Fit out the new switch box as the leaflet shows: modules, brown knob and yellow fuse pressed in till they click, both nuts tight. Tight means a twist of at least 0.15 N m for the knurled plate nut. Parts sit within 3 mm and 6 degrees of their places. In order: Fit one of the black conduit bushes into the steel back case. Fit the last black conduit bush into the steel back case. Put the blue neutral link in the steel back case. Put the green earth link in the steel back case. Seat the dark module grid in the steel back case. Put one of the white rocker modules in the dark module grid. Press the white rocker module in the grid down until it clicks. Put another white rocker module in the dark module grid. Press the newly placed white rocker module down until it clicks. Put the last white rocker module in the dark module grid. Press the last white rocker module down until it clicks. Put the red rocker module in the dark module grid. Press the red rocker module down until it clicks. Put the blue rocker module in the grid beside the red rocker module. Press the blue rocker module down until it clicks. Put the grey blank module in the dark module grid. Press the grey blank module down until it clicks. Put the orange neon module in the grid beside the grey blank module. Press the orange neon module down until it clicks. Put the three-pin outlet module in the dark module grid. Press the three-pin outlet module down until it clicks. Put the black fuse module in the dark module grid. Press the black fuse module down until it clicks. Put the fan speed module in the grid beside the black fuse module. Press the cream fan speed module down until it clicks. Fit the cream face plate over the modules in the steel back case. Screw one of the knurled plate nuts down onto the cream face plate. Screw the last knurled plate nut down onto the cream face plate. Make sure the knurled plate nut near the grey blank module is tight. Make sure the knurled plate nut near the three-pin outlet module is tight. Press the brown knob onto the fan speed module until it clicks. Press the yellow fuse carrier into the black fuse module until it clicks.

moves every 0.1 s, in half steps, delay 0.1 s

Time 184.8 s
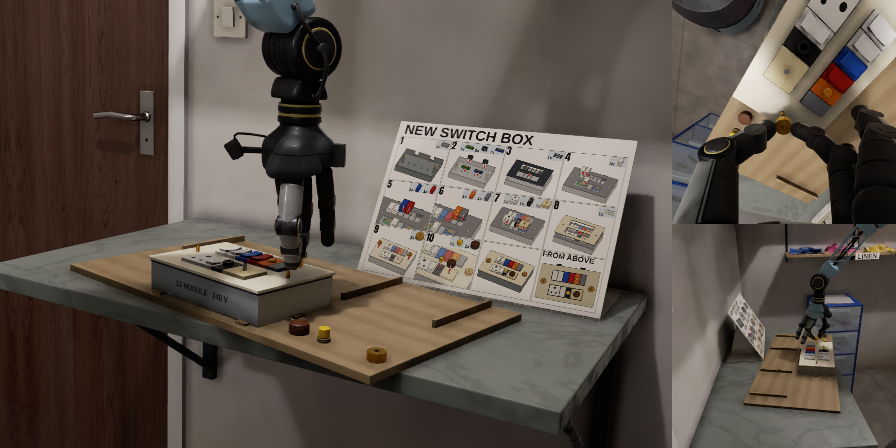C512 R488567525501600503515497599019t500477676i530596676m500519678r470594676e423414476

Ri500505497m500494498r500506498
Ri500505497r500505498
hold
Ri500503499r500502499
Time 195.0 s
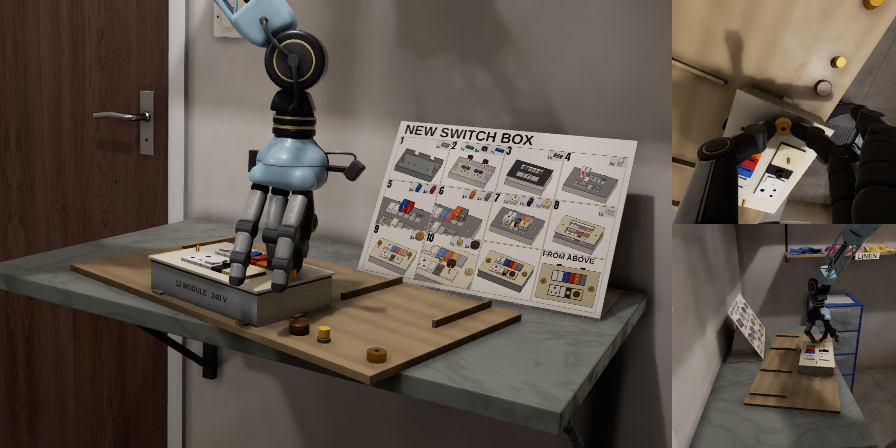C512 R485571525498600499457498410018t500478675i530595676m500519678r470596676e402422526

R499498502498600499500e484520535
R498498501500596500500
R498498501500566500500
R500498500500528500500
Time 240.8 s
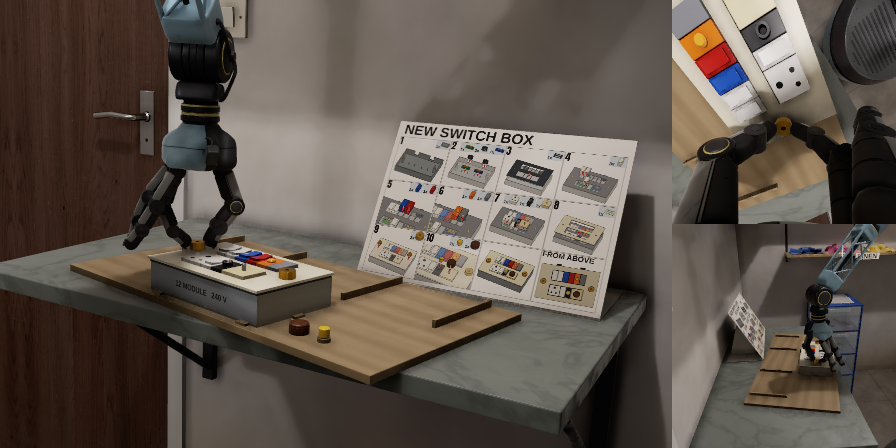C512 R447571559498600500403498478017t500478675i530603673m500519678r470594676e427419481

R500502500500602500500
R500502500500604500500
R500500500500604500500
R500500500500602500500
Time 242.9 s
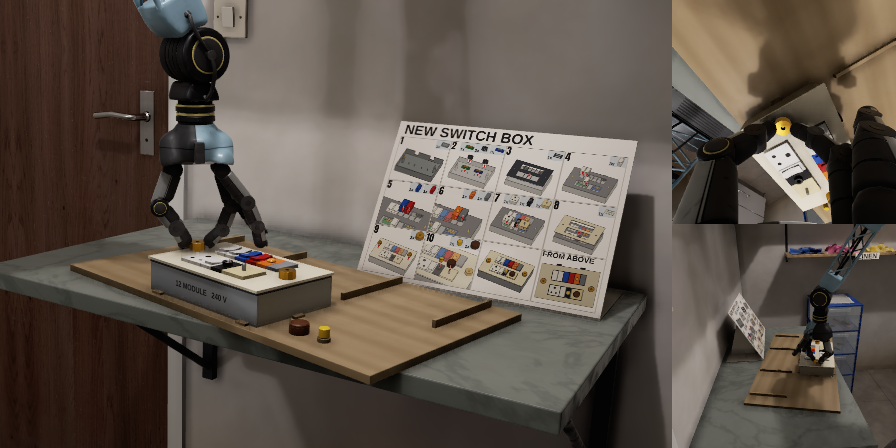C512 R447571559503600501597497525018t500477675i530603673m500518678r470594676e393408516

R500498500500492500500
R500500500500456500500t500499499i500499501m500501499
R500500500498418499500t500499500i500500501m500502500r500502499
R501498498498398499500t500496500i500502499m500505500r500504498
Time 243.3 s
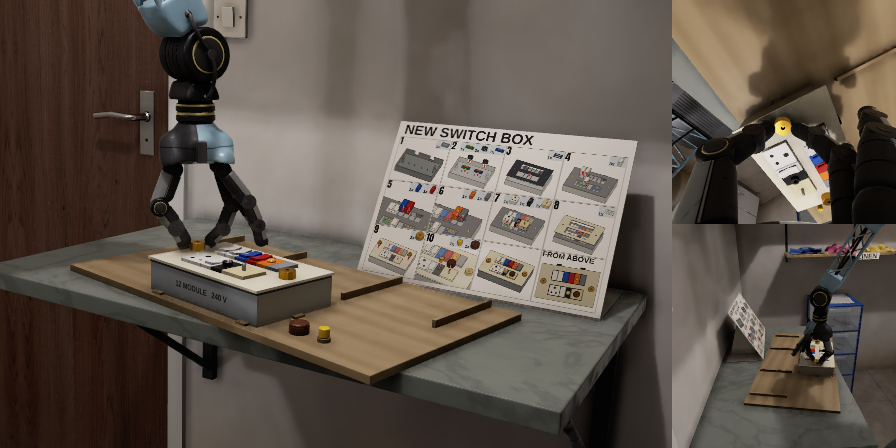C512 R447571559503600501593497537021t500476675i530604673m500520678r470594676e394408514

R500496500499394502500t500496500m500505500
R500496500499394502500i500506496r500504498
R500496500500394500500t500499500i500509494r500513493
R499498502500394500500i500515489r500515491
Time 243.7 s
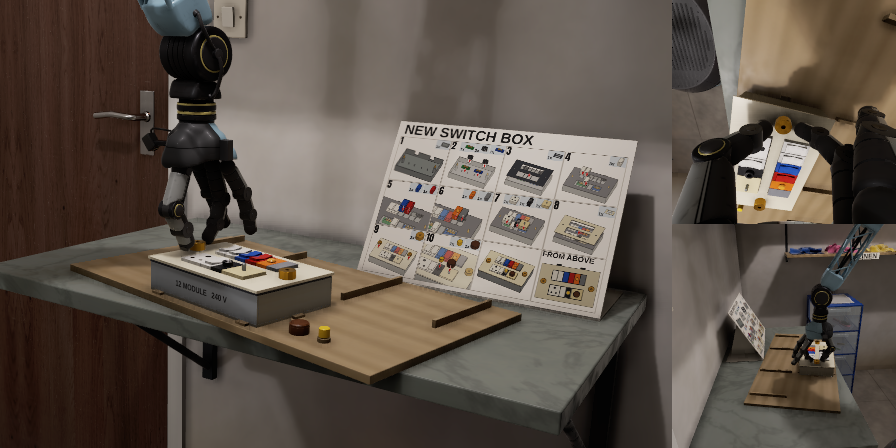C512 R447570559502600502532498595030t500472675i530605672m500525678r470599674e404408503

R498498499500394500500i500512491r500519488
R500500500499394502500r500515490
R500500500499394502500i500511491r500511492
R500500500500396500500i500512490r500506495
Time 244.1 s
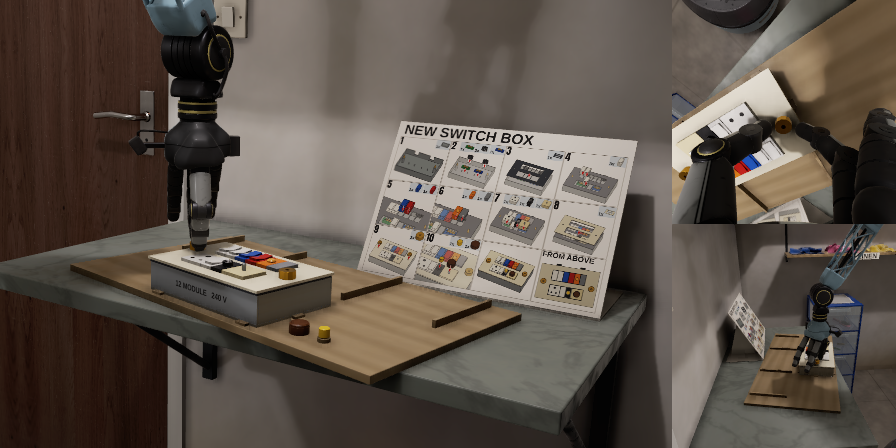C512 R447570559500600502465498594031t500472675i530613667m500526678r470618662e410410497

R500500500500396500500i500510491
R498500499498396499500
R500502500500398500500i500503497e543524459
R501502498500398500500i500503497
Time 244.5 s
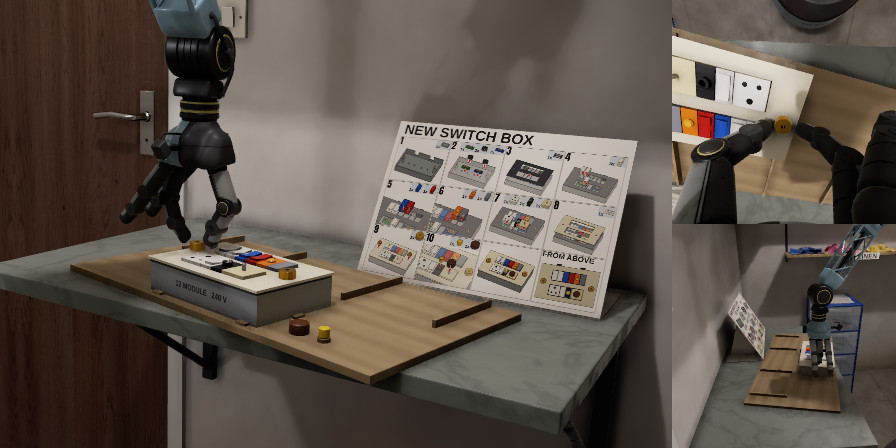C512 R447570559499600501409499542031t500472675i530621660m500526678r470624657e418413489

R503500497500400500500i500503497
R500500500500400500500i500503497
R498502501500400500500i500503497
R500504500498400499500i500503497
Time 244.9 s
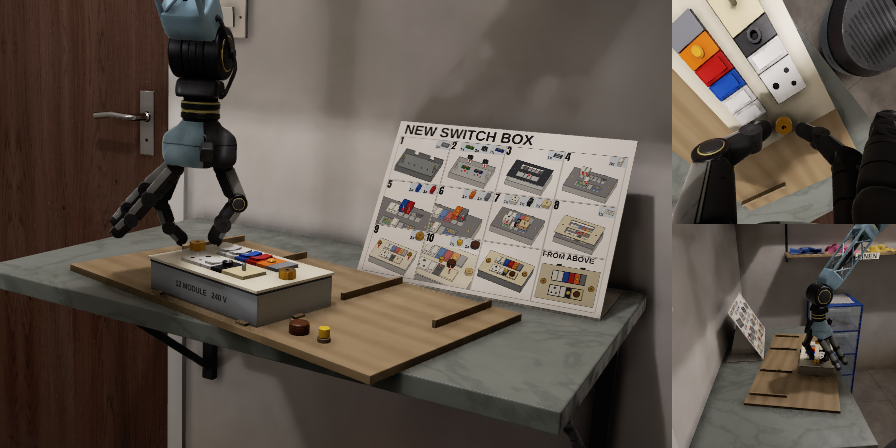C512 R447570559499600500405499469031t500472675i530619662m500526678r470624657e427419480

R500506500498400499500
R500506500500402500500i500503497
R501504498500428500500i500503497e526528474
R501502498500468500500
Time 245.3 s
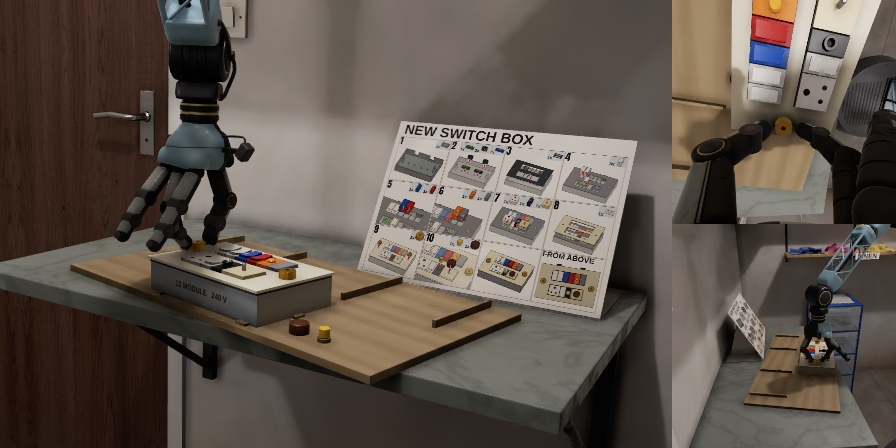C512 R447571559500600498450498413031t500472675i530617663m500526678r470624657e433425475

hold
hold
Rt500499500i500509492
Rt500502500m500497500
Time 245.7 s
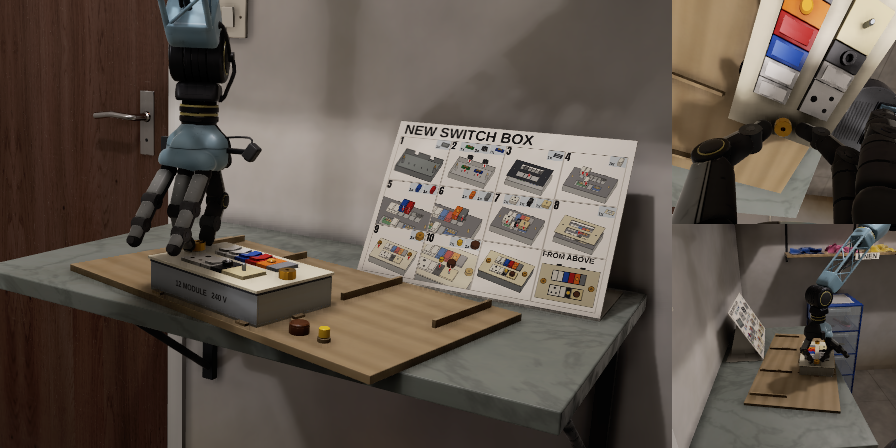C512 R447571559500600498464498407031t500472675i530615665m500526678r470624657e435427473

R500500500500502500500t500506500m500493500
R500500500500504500500t500509500m500491500
R500500500500512500500t500508500m500496500
R498500499500542500500t500499500m500499500
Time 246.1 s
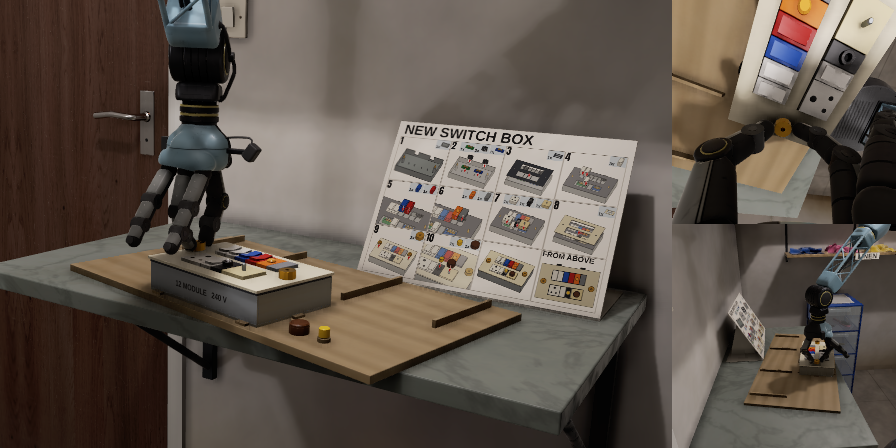C512 R447571559500600498461498408020t500476676i530620661m500520678r470624657e435427473

R498500499500576500500t500502499i500504497m500493498r500498502
R498500499500596500500t500507497i500499500m500486495r500493506
R500498500500600500500t500511496i500495504m500483493r500493506
R500498500500600500500i500492506r500492506
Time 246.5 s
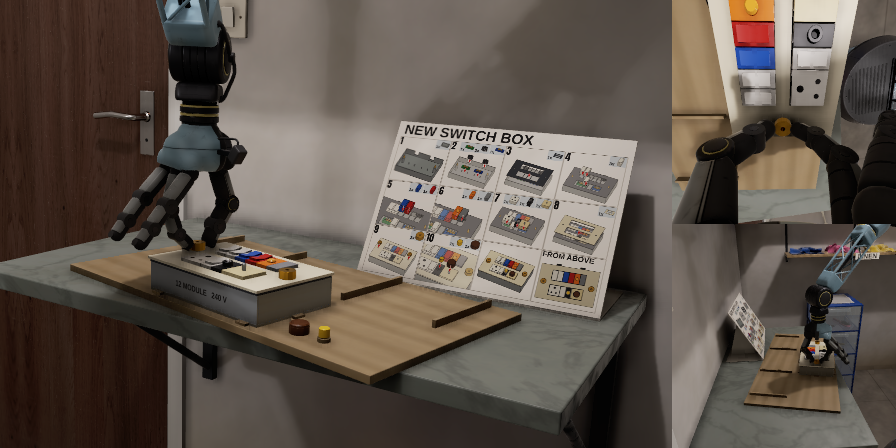C512 R447571559499600498424498435019t500476676i530621660m500519678r470622659e431423478

R502498501500600500500t500512496i500492506m500484493r500492506
R500498500502600501500i500492506r500492506
R500498500502602501500i500492505r500492505e468478530
R500498500500604500500i500492505r500492505
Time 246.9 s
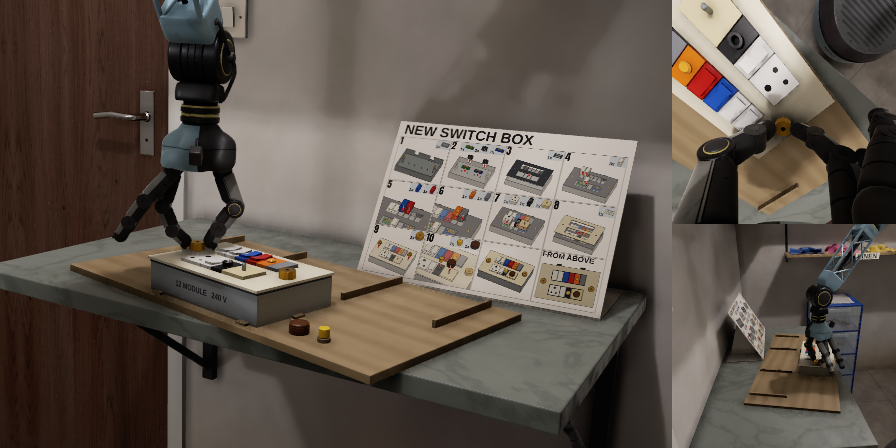C512 R447571559498600501401498513018t500478675i530611668m500518678r470611668e422416486

R500498500500606500500i500493504m500483493r500492505
R500498500500604500500i500493504r500492505
R500498500500604500500r500493504
R502498501500604500500
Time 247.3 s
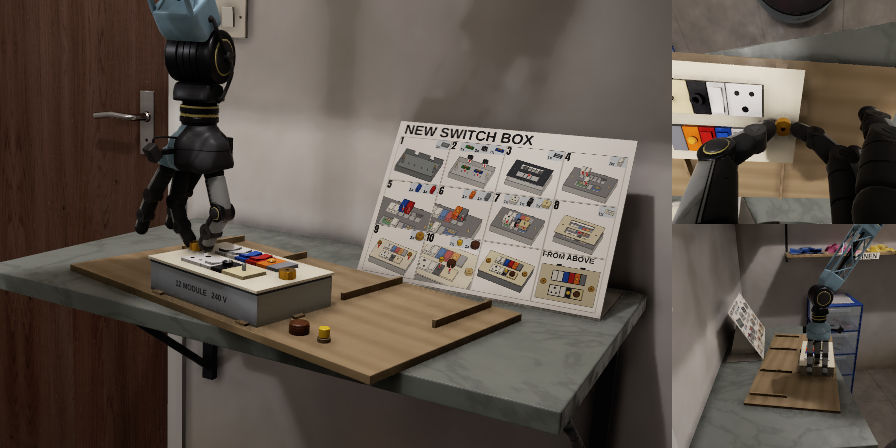C512 R447571559499600502438498578018t500478675i530602673m500518678r470601674e414411495

R502498501500604500500i500497501
R500498500500604500500
R500498500501606498500i500497501r500498500
R500498500501610498500i500496501
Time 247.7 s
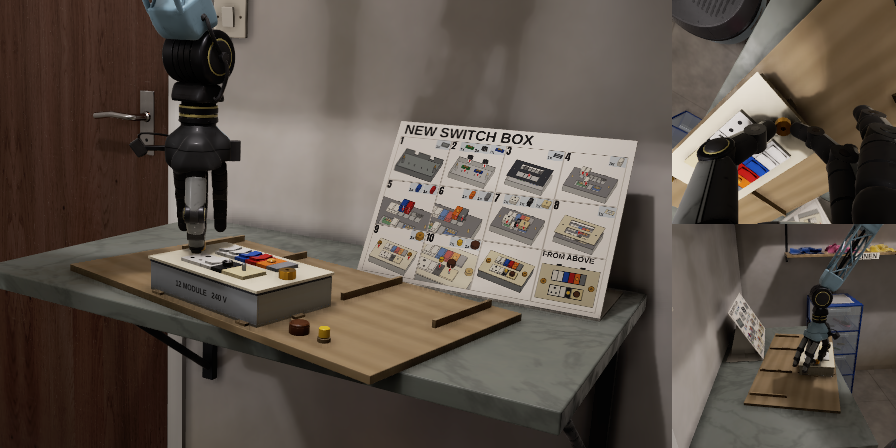C512 R447571559500600502501498600018t500478675i530598675m500518678r470599675e407409501

R500498500500610500500i500497501r500498501
R502498499500610500500
R501498498501610498500e461498541
R501498498501602498500
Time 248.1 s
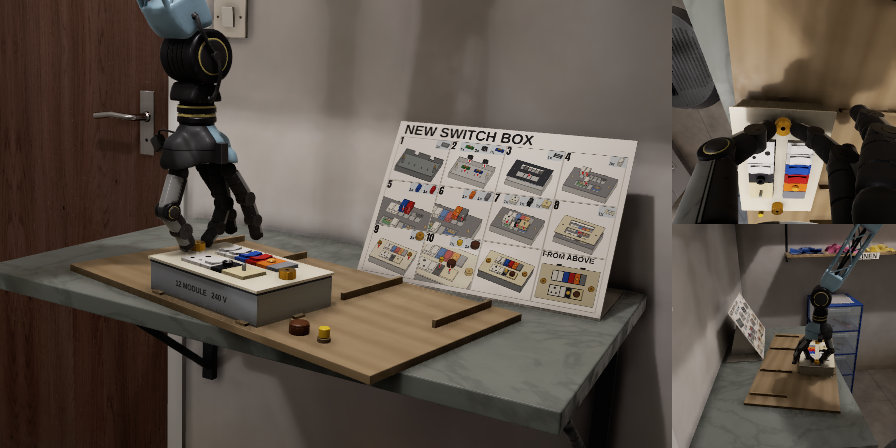C512 R447571559502600501573498568018t500478675i530595676m500518678r470596676e398408511

R501498498500564500500
R500498500500524500500
hold
hold
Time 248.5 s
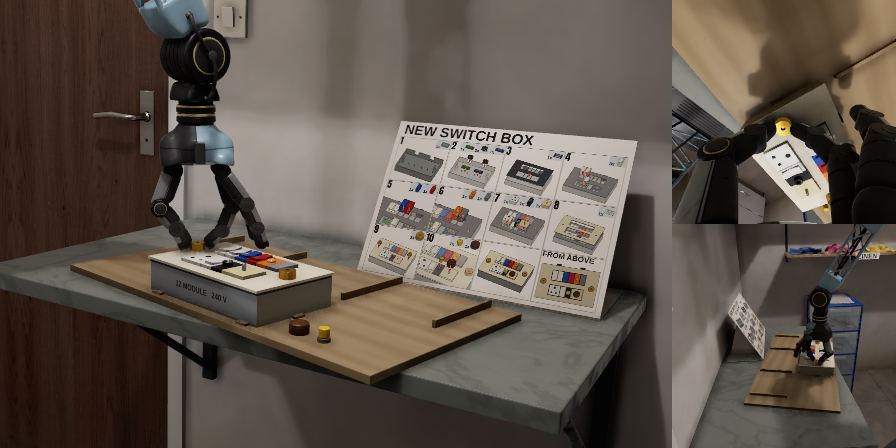C512 R447571559503600500597497525018t500478675i530595676m500518678r470596676e393408516

Rt500508497m500487495r500499500
R500498500500498500500t500503499m500496499
R500496500t500499500m500501500r500501500
R500496500500492500500r500501500
R500498500500458500500t500499500
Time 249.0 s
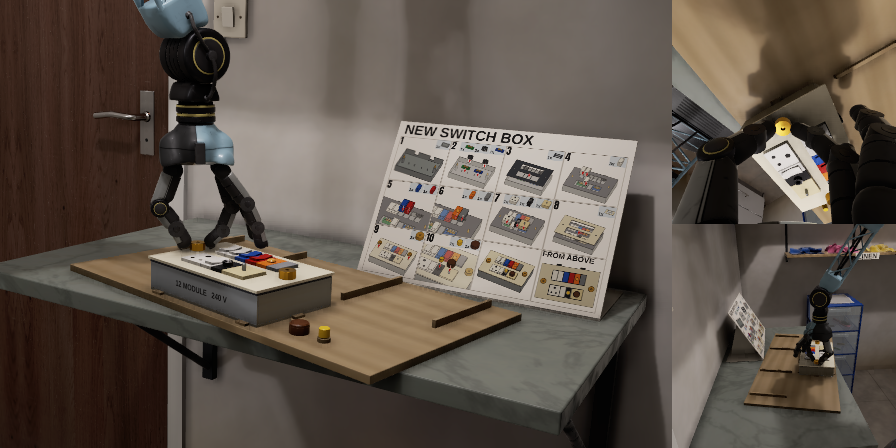C512 R447571559503600501596497526020t500477676i530595676m500519678r470595676e393408516

R500500500498420499500m500501500
R501500498498398499500t500497500m500503500
R500496500500394500500t500495500m500505500
R500496500499394502500
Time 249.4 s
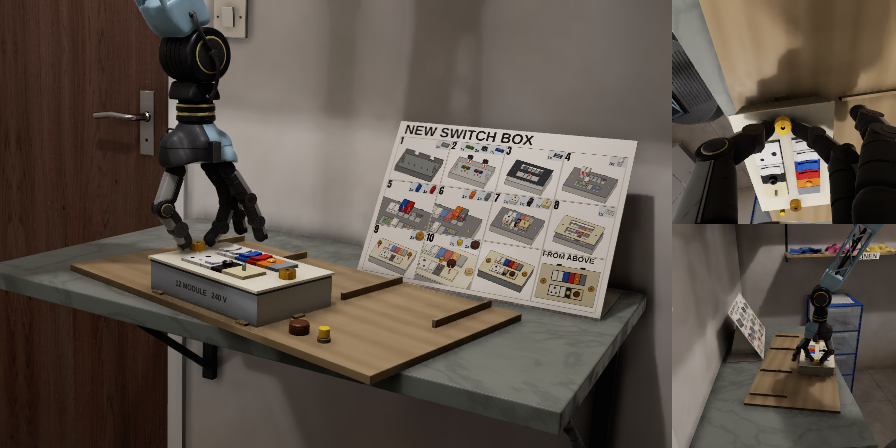C512 R447571559503600501573497569023t500475676i530595676m500521678r470596676e398407510

R500496500499394502500t500498500i500513493m500503500r500513493
R500498500500394500500i500520489m500502500r500517490
R498498499500394500500i500520488r500516490
R498500499500394500500i500517488r500514490
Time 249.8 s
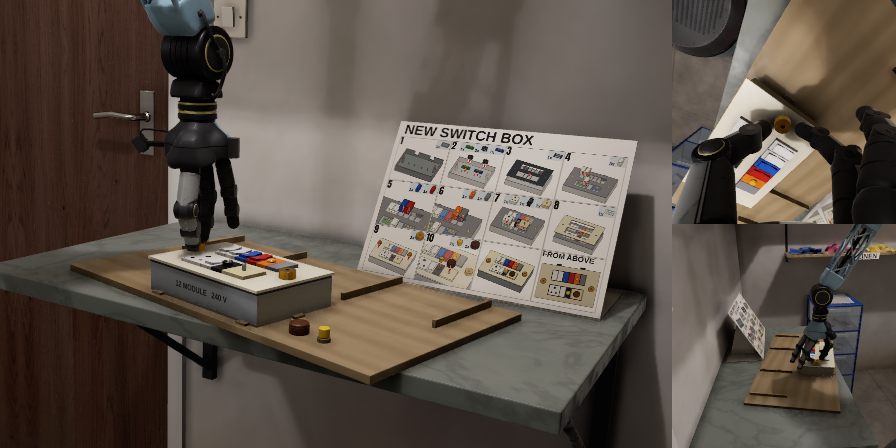C512 R447570559501600502493498600031t500471676i530609668m500525678r470609669e408409499

R500500500499396502500i500511491r500513490
R500500500499396502500i500508494
R500500500500396500500r500505495
R500500500500396500500r500502498
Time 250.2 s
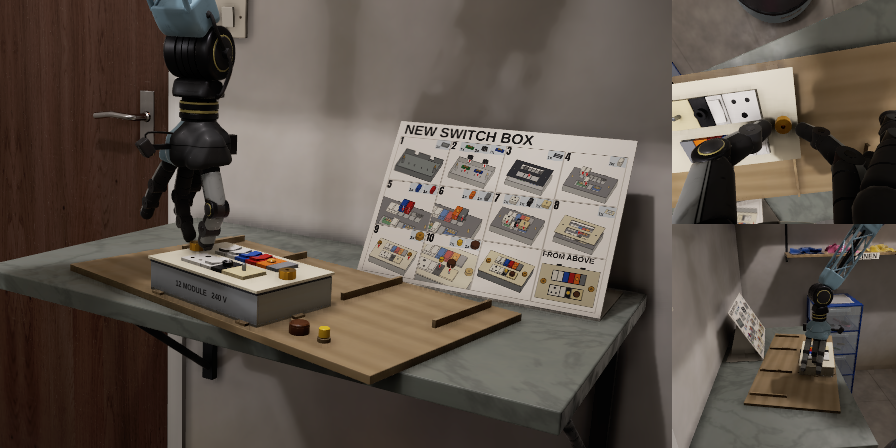C512 R447570559499600501425498566031t500471676i530624657m500526678r470623659e417412490

R500500500498398499500
R501500498498398499500
R500500500500398500500
R501502498500400500500e539532459
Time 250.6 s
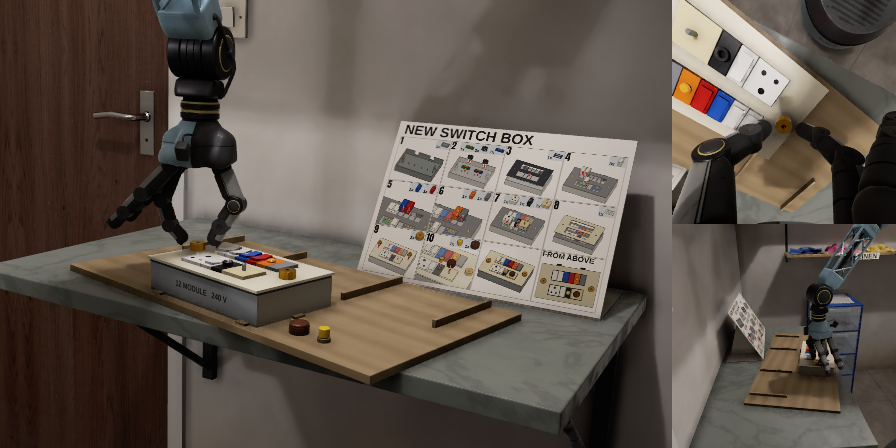C512 R447570559499600500400499505031t500471676i530624657m500526678r470624657e423416485

R501504498500400500500
R498506499498400501500i500500499
R498504499498402501500
R500506500500404500500i500501499
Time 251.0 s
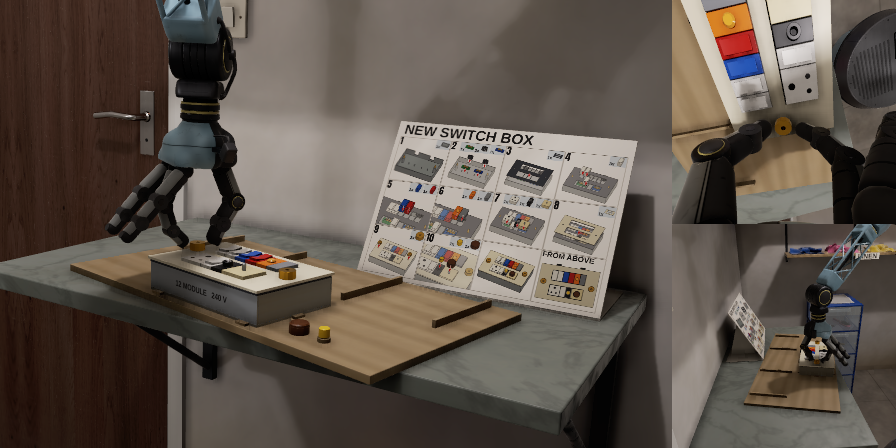C512 R447570558499600498423498436031t500471676i530624658m500526678r470624657e431423477

R500504500500428500500i500503497
R500502500500466500500i500503497
Ri500505496
hold
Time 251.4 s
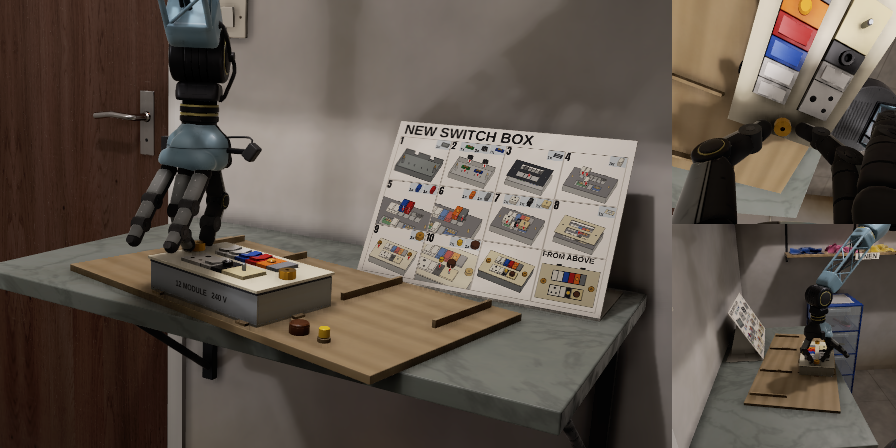C512 R447571559500600497464498407031t500471676i530621661m500526678r470624657e435427473

Ri500504496
Rt500503500m500496500
R500500500500502500500t500507500m500493500
R500500500500504500500t500510500m500495500
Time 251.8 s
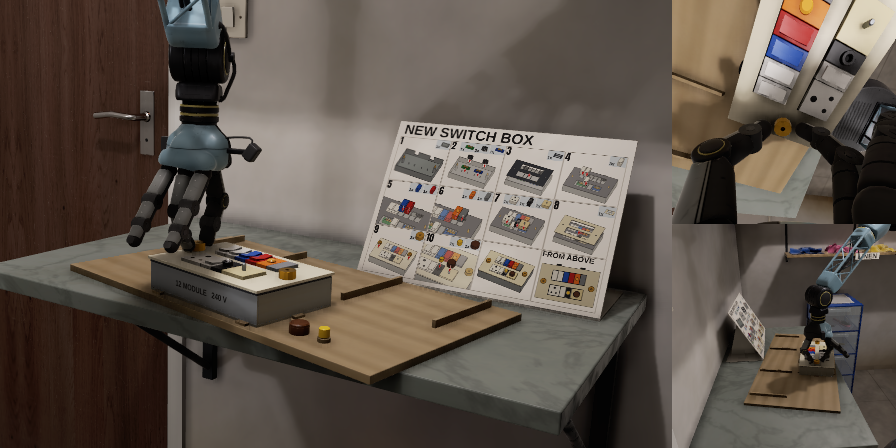C512 R447571558500600498464498407028t500473676i530621661m500524678r470624657e435427473

R500500500500506500500t500504500m500495500
R500500500500528500500t500501500m500498500
R498500499500564500500t500504498i500504497m500493497r500498502
R498500499502590501500t500509497i500499500m500487495r500493506e476474524
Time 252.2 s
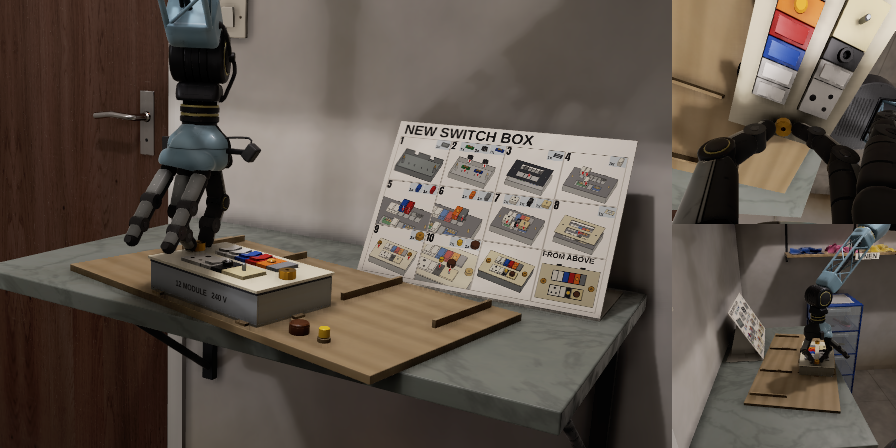C512 R447571559500600498455498411021t500476676i530620661m500520678r470624657e434426474

R500500500502598501500t500512495i500495504m500483493r500493506
R500498500500600500500t500511496i500492506m500484494r500492506
R499498502500600500500t500512496i500492506m500484494r500492506
R500498500500600500500t500511496i500492506r500492506e468474530
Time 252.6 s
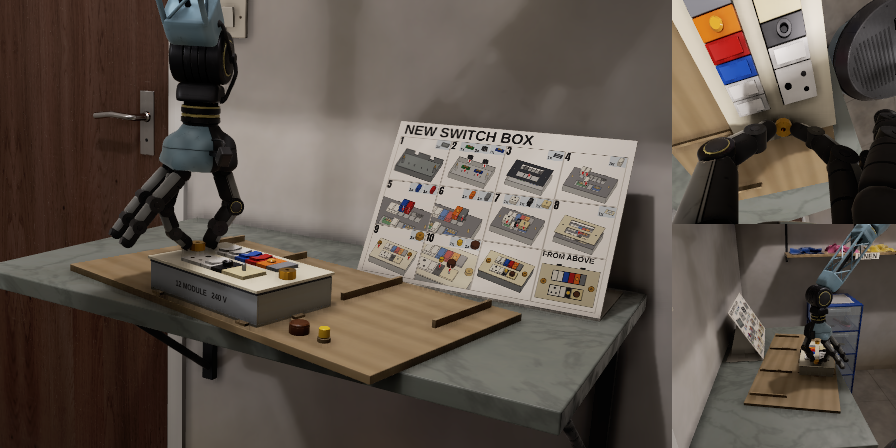C512 R447571559498600499409498460018t500478675i530617664m500519677r470617663e428421480

R500498500500600500500i500492505r500492505
R499500502500600500500i500492505r500492505
R499498502501602498500i500494504r500492505
R500498500500604500500i500493504r500492505
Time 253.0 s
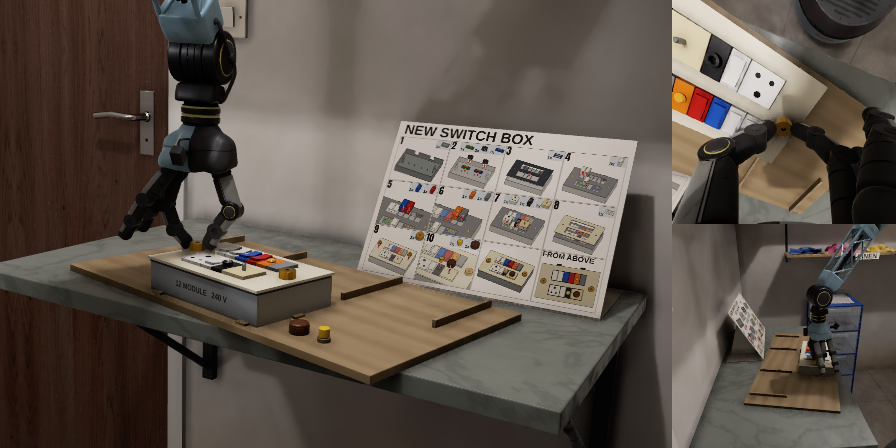C512 R447571559498600501405498532018t500478675i530606671m500519678r470607670e421415487

R500498500500604500500
R502500501500604500500i500498501r500497501
R502498501501604498500i500498501r500499500
R502498501501604498500r500499500
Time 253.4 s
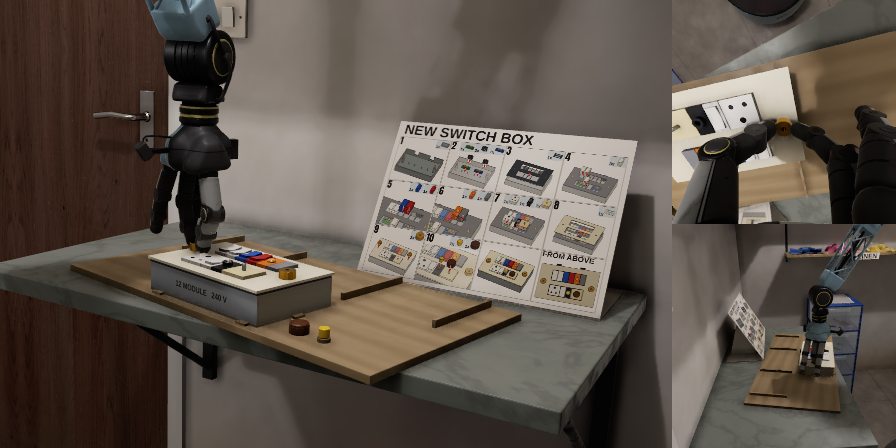C512 R447571559499600502454498589018t500478675i530600674m500519678r470599675e413411496

R502498501500606500500r500497501
R502498501502608501500
R502498501501610498500i500499500r500496501
R501498498501610498500
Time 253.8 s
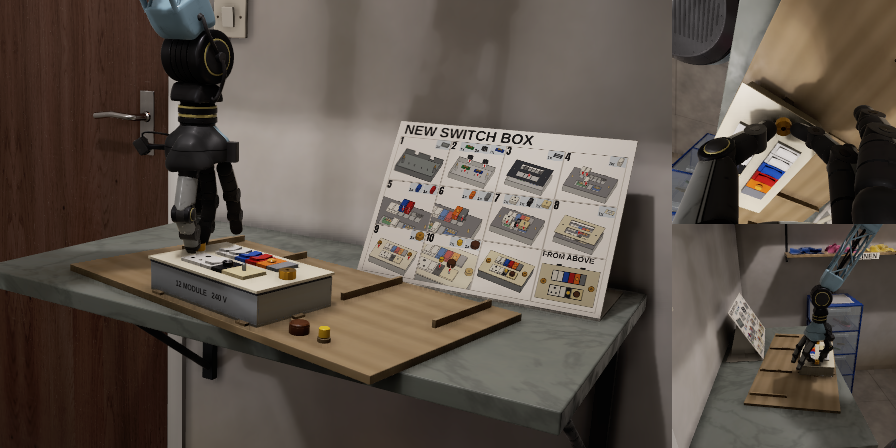C512 R447571559501600502530498595018t500478675i530599675m500519678r470597675e404408505

R501500498500610500500e462498539
R501498498500610500500i500497501
R501498498500586500500
R500498500501542498500
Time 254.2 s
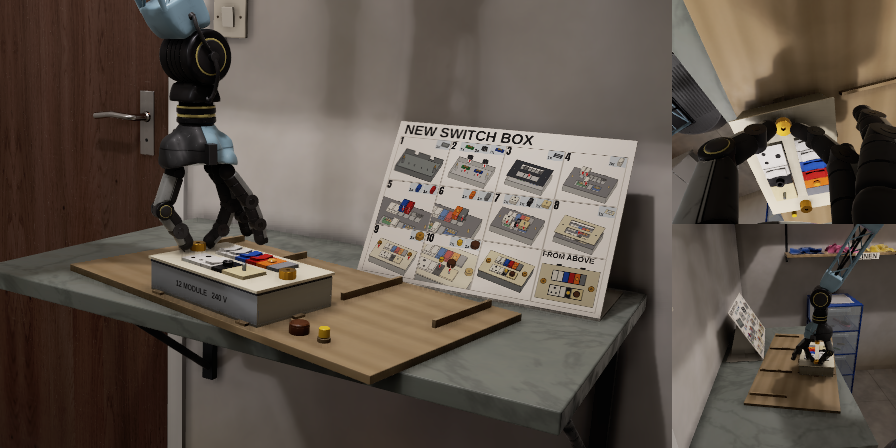C512 R447571559502600501590497543018t500478675i530597675m500519678r470594676e395408514

hold
hold
Rt500508497m500488495
Rt500503499m500496499
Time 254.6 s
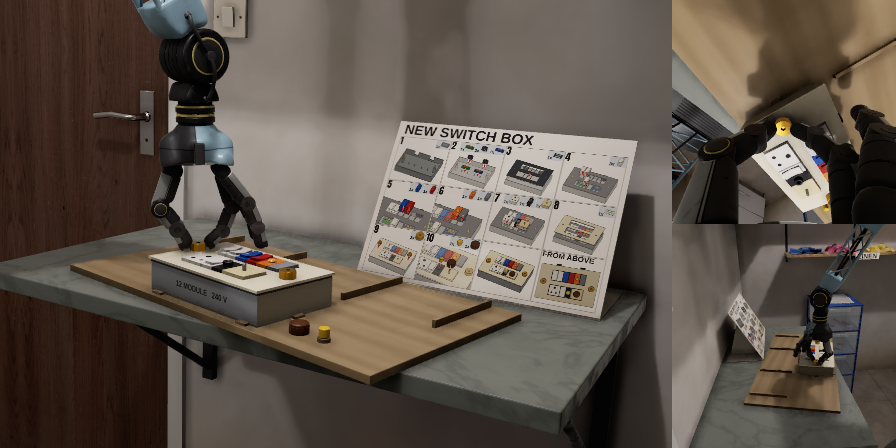C512 R447571559503600501597497525017t500478675i530596676m500518678r470594676e393408516

R501496498t500499500m500501500
R501496498500492500500
R500498500499458502500m500501500
R500500500498418501500t500499500m500501500
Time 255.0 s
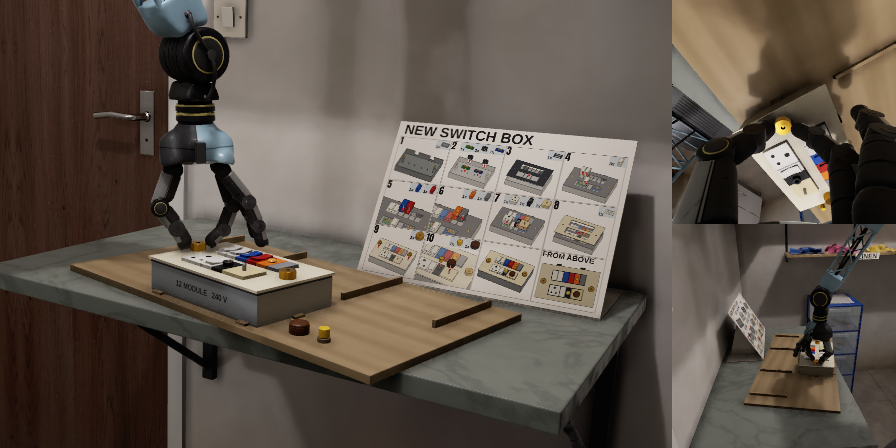C512 R448571559503600501595497531021t500476676i530596676m500520678r470594676e393408515

R500500500498398499500t500497500i500504498m500504500r500504498
R498496499500394500500t500495500m500506500
R498494499500394500500t500495500
R500494500499394502500t500498500i500513493r500512494
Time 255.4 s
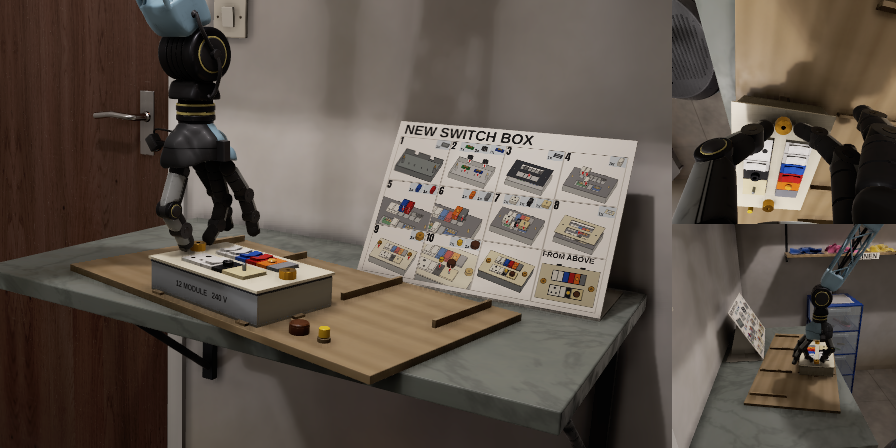C512 R447570559502600502550497587028t500473676i530598674m500524678r470597674e400408508

R500498500499394502500i500516490m500501500r500515492
R500500500500394500500i500516490r500519488
R500500500500396500500i500514490r500514491
R498500499500396500500i500510492r500511492
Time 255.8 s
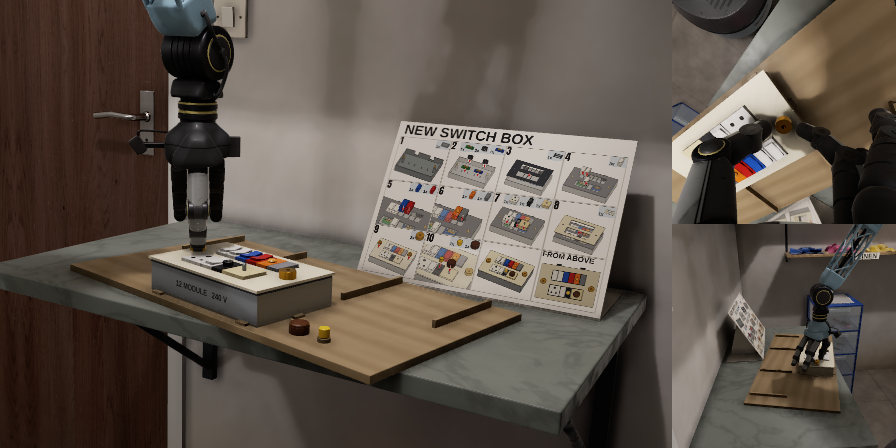C512 R447570559500600502465498594032t500471676i530617663m500526678r470617663e410410496

R500500500498394501500i500507494r500507494
R500500500498394501500
R500500500500396500500r500505496
R501500498500398500500r500503497e542524456
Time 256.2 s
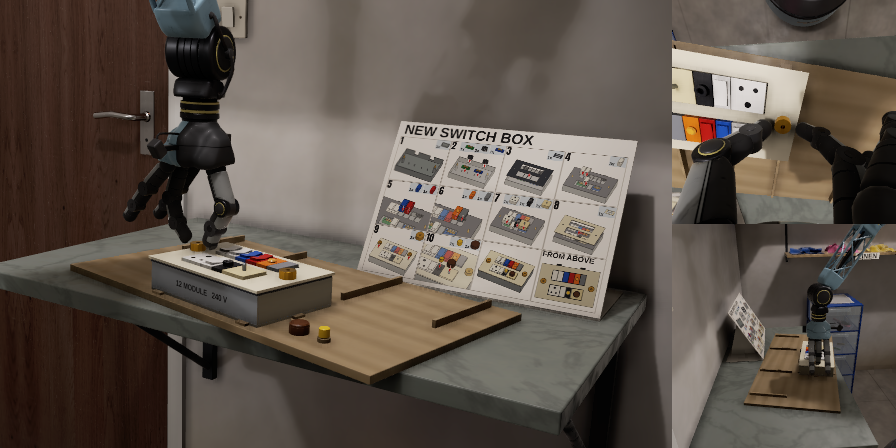C512 R447570559499600501413499550031t500471676i530624657m500526678r470620661e417413490

R501500498500400500500r500503497
R500502500500400500500r500505496
R498502499499400502500r500503497
R498504499500400500500
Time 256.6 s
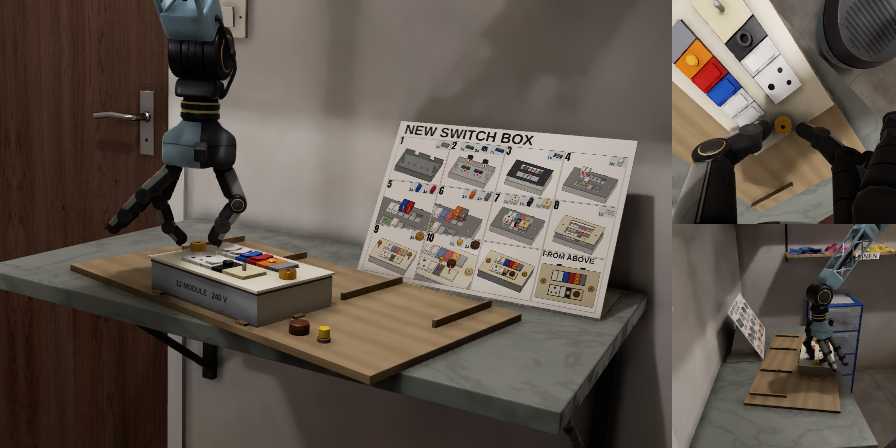C512 R447570559499600500403499478031t500472676i530624657m500526678r470621660e425418482

R502506501500400500500r500505496
R500506500498400499500r500503497
R500506500498402499500
R498504499500428500500r500505496
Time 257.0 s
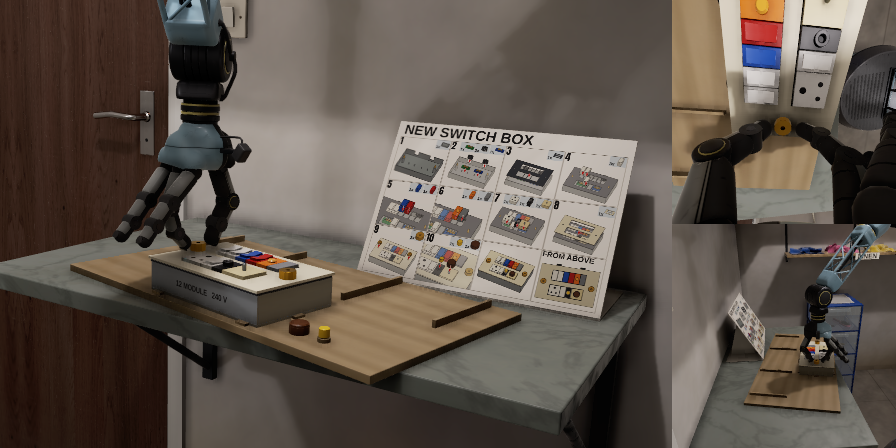C512 R447571559500600498443498418031t500472676i530624657m500526678r470621661e432424476

R500502500500468500500r500503497
hold
Rr500505496
Rr500505495
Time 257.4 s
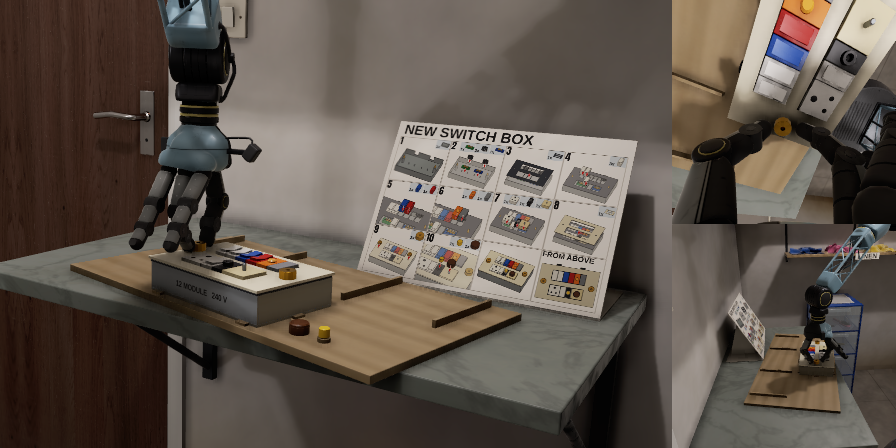C512 R447571559500600498464498407031t500472676i530624657m500526678r470619662e435427474

Rt500504500m500496500
Rt500507500m500493500
R500500500500502500500t500510500m500494500
R500500500500506500500t500503499i500499501m500495499r500504496
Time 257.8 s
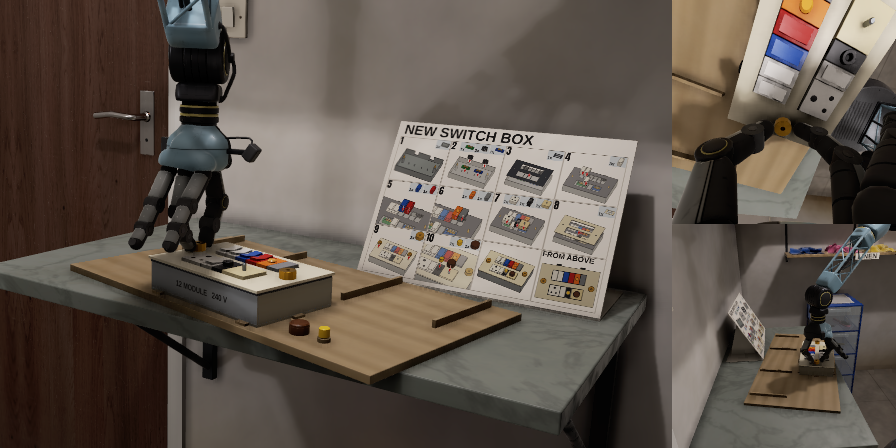C512 R447571559500600498463498407023t500475676i530624657m500522678r470620662e435427474

R498500499500530500500t500506497i500494505m500491496r500501499e497496503
R499500498500566500500t500509496i500493506m500485494r500498502
R501500498502590501500t500510496i500492506r500495504
R500498500502598501500t500511496i500492506m500486495r500494504
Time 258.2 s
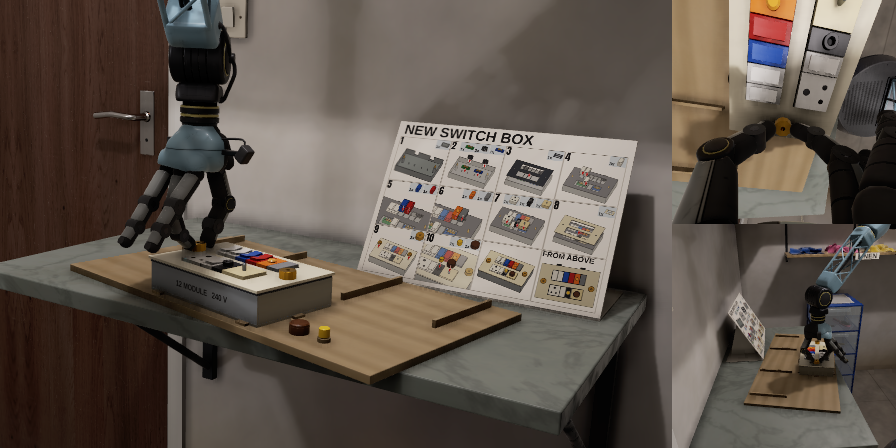C512 R447572559499600498436498424018t500477675i530619662m500518677r470617664e434426475

R500498500500600500500i500492506r500494504
R500498500500600500500i500492505r500494504
R498498499500600500500i500492505r500492505
R499498498500602500500i500492505
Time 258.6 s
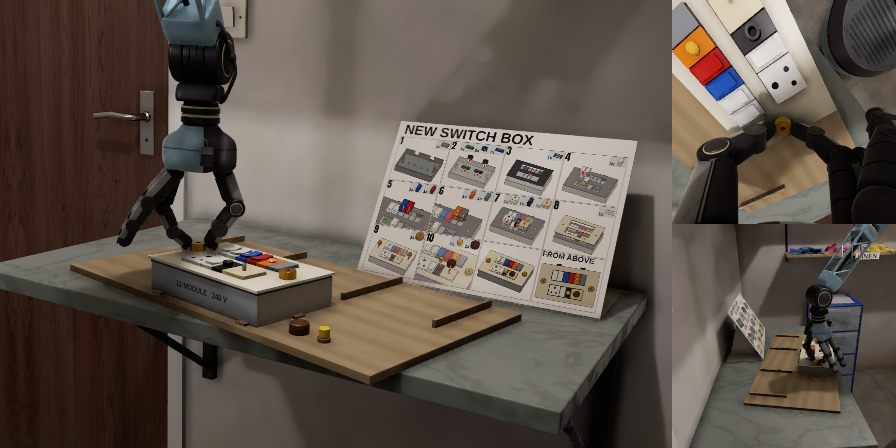C512 R447571559499600500401499486018t500477675i530609669m500518677r470609669e427419482

R500500500500604500500t500511496i500492505r500495503
R500498500500604500500i500492505r500496502
R500498500500604500500
R500498500500606500500
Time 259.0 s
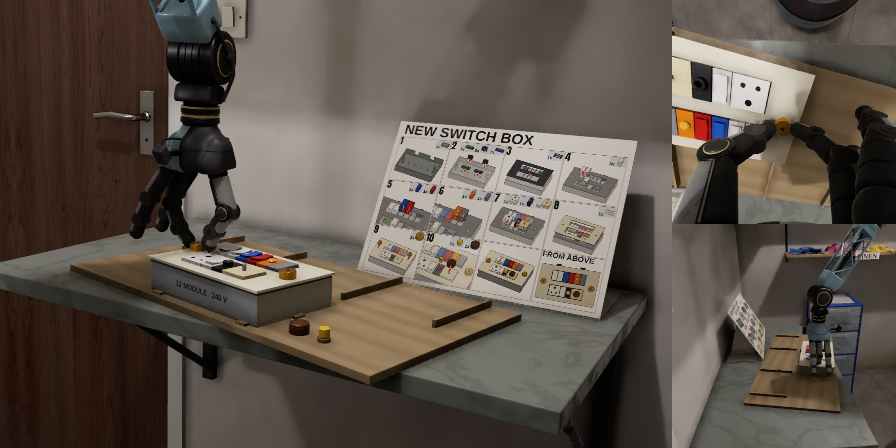C512 R447571559499600501419498559017t500478675i530600675m500518677r470602673e419414490

R498500499500606500500i500499500r500497501e463482535
R500498500500604500500
R500498500500604500500r500496501
R500500500501606498500i500498500r500496502
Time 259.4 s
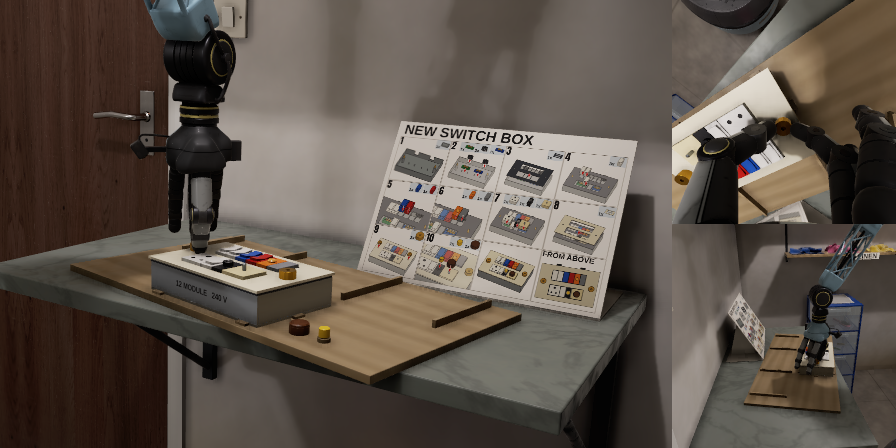C512 R447571559500600502483498599017t500478675i530598675m500518677r470598675e411411497

R500498500501608498500
R498498499500608500500
R500500500500610500500
R500498500500610500500
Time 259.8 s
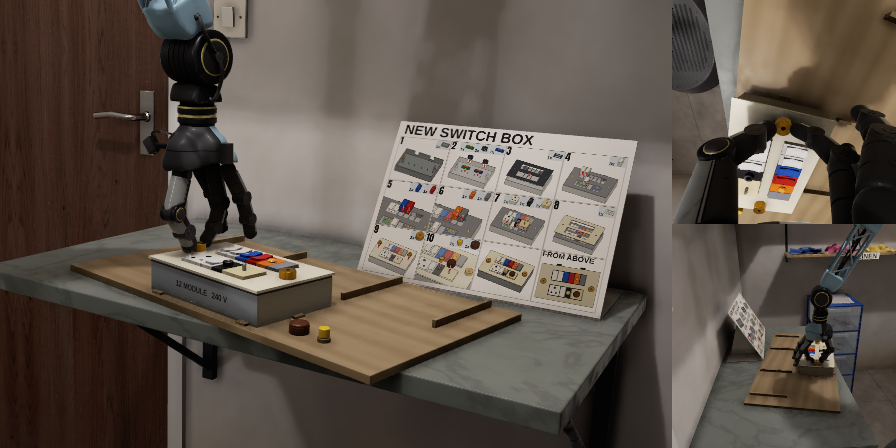C512 R448572559502600502559498581017t500478675i530595676m500518677r470595676e402408507

R500498500501610498500
R500498500501582498500
R500498500500538500500
hold
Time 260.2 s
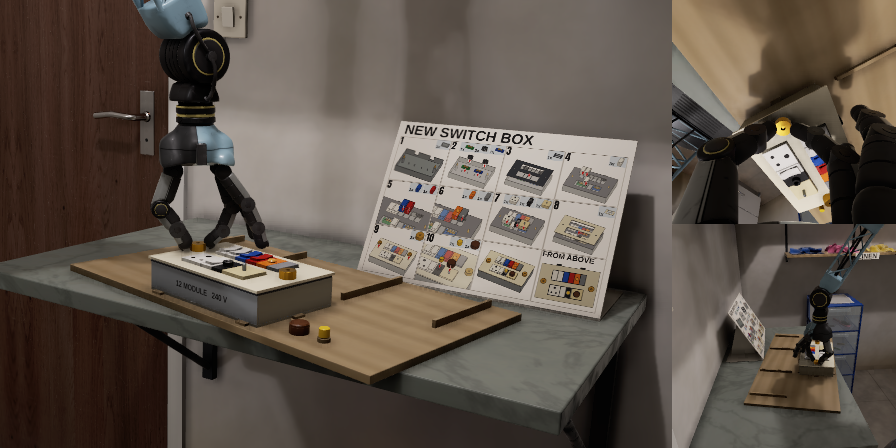C512 R447571559503600501596497526017t500478675i530595676m500518677r470595677e393408516

hold
Rt500510497i500499501
Rt500505499m500493498
R500498500500498500500t500499500i500500499m500499500
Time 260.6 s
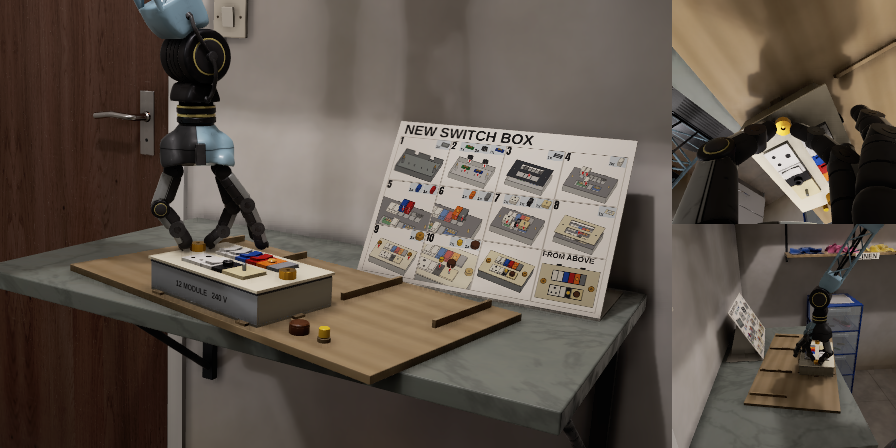C512 R448571559503600500597497526017t500478675i530595676m500518677r470595677e393408516

Ri500500499m500501500
R500496500500494500500
R498498499500458500500t500500499i500501500m500501499
R498498499500418500500t500499500m500502500
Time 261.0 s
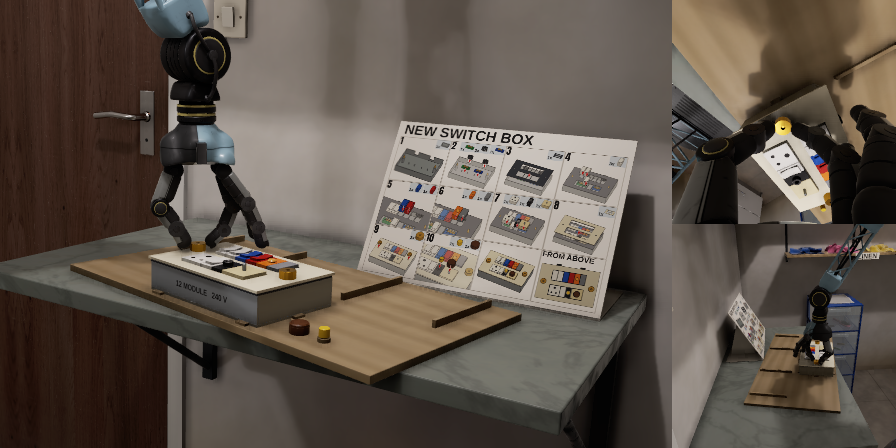C512 R447571559503600501595497531020t500476675i530595675m500520677r470595677e393408516

R501498498500398500500t500497500m500503500
R500496500500394500500t500497500m500503500
R500496500498394499500i500505498m500503500r500505497
R500496500498394499500t500498500i500517491m500503500r500517491
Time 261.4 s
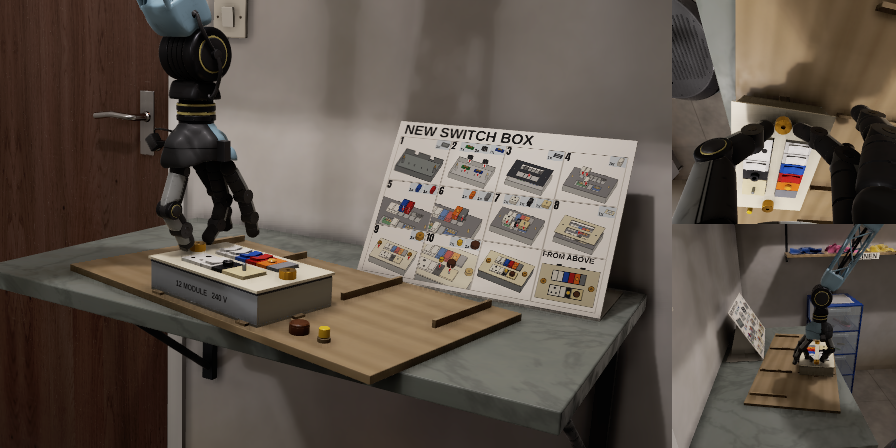C512 R447570559502600502549497587026t500474675i530596675m500523677r470595676e400408508

R500496500500396500500i500520488m500502501r500522486
R500498500499396502500i500518488r500518489
R498500499499394502500i500513490m500501501r500513490e548516451
R500502500500394500500i500509493r500509493
